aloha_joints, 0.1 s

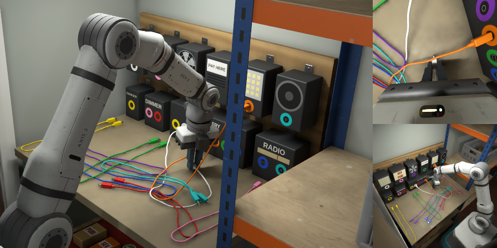R joints -6 25 102 9 50 -69, 589 83 22, 4 13 -99, 94 -35 0, 11. Torso joints 341. Camera -288 -744 667, 65 64 -40, 71 -70 4
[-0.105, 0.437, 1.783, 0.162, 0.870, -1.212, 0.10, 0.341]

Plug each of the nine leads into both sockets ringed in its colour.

[-0.075, 0.398, 1.787, 0.158, 0.908, -1.235, 0.00, 0.341]
